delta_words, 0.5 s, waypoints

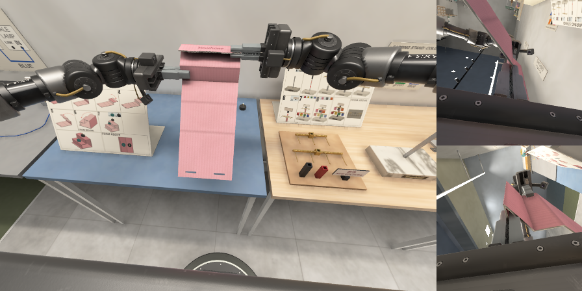R 43 165 454, -100 -1 7, -1 100 2, 2. L -89 218 445, 100 1 -7, 7 -3 100, 2. Base. Camera 1401, 0 76 65, 100 0 0

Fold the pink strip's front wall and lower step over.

R left 1 up 12 near 5 tipnear 15 tipleft 1 close 2 L up 1 near 1 tipaway 6 tipright 1 close 2
